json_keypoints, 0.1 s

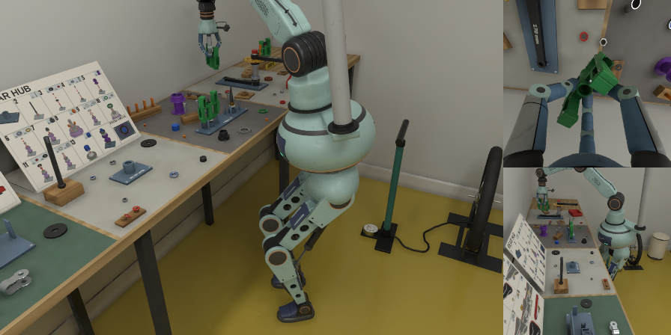R 295 -534 976, 0 0 -100, 83 55 0, 16, tips 0 -22 147, 12 8 145, -9 6 144. Base. Camera 205 1269 1428, -3 -86 -50, -100 6 -4
{"arm": {"points": [294.8, -533.2, 1096.3, 280.3, -543.5, 976.2, 310.3, -523.7, 976.3], "thumb": [0.0, -22.3, 146.6], "index": [12.4, 8.2, 144.8], "middle": [-8.9, 5.7, 144.1]}, "base": [0.0, 0.0, 0.000]}

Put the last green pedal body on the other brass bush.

{"arm": {"points": [280.5, -481.6, 1110.1, 270.9, -484.8, 990.1, 290.5, -477.4, 990.1], "thumb": [0.0, -12.7, 142.8], "index": [9.0, -0.1, 141.7], "middle": [-8.1, 1.8, 142.6]}, "base": [0.1, 0.2, 0.000]}
